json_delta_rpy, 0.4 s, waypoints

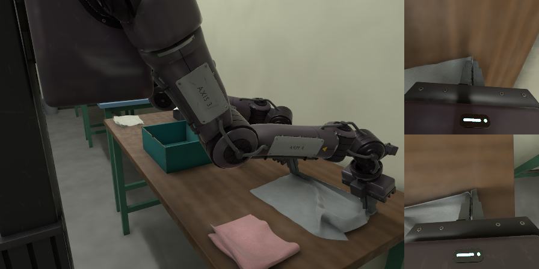R 668 -240 18, 40 0 -92, 0 -100 0, 3. L 652 12 23, 41 0 -91, 91 1 41, 2. Base. Camera -32 -578 446, 46 83 -33, 88 -48 0

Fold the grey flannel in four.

{"right": {"position": {"x": 0.3, "y": -3.4, "z": -3.7}, "rotation": {"roll": 0.1, "pitch": 0.0, "yaw": -0.2}, "grip": 0.09}, "left": {"position": {"x": 0.7, "y": 2.1, "z": -1.7}, "rotation": {"roll": 0.2, "pitch": 0.4, "yaw": 0.2}, "grip": 0.15}, "base": {"forward": 0.0, "left": -0.2, "turn_left": 0.0}}
